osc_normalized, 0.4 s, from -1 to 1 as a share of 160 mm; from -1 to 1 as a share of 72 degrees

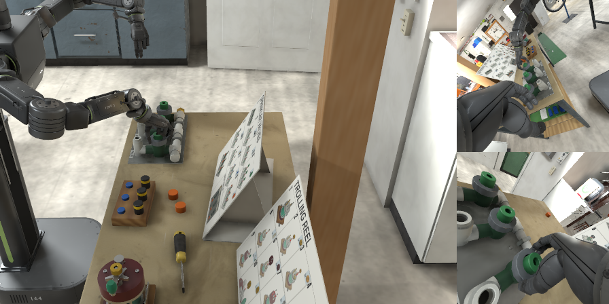R 551 -150 70, -2 -1 -100, 90 43 -2, 51, tips 11 8 104, 20 72 105, 5 72 105, -9 36 47, -18 35 43. L 443 281 203, 1 0 -100, -26 97 0, 31, tips 13 -17 105, 20 -61 105, 6 -61 105, -9 -34 55, -18 -32 50. Base. Camera 744 -1588 995, 3 82 -56, 100 -3 1

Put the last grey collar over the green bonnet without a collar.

[-0.010, 0.001, 0.001, -0.002, -0.007, -0.500, 0.09, 0.006, 0.000, -0.001, 0.002, -0.006, 0.003, 0.000, 0.000, 0.000, 0.000, 0.000, 0.000, 0.000, 0.000, 0.000, -0.002, 0.000, 0.001, 0.000, 0.000, 0.000, 0.22, 0.000, 0.000, 0.000, 0.000, 0.000, 0.000, 0.000, 0.000, 0.000, 0.000, 0.000, 0.000, 0.000, 0.000, 0.000, 0.000, 0.000, 0.000]
